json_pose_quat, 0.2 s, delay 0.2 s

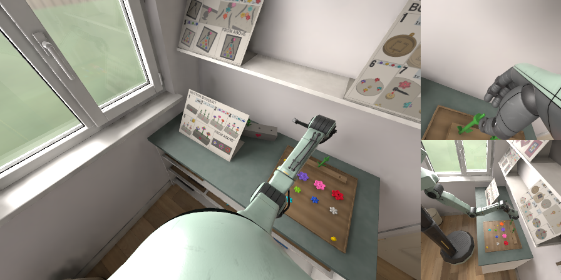R 622 -531 999, 8 -11 -99, 59 -79 14, 32, tips 19 30 149, 31 82 150, 8 82 150, -13 48 80. Base. Camera 107 -1 1618, 64 0 -77, 0 -100 0
{"arm": {"position": [0.622, -0.531, 0.999], "rotation": [0.066, 0.947, 0.314, 0.019], "gripper": 0.032, "thumb": [0.019, 0.030, 0.149], "index": [0.031, 0.082, 0.150], "middle": [0.008, 0.082, 0.150], "ring": [-0.013, 0.048, 0.080]}, "base": [0.000, 0.000, 0.000]}

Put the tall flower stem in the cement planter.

{"arm": {"position": [0.622, -0.535, 0.964], "rotation": [0.066, 0.945, 0.321, 0.019]}}
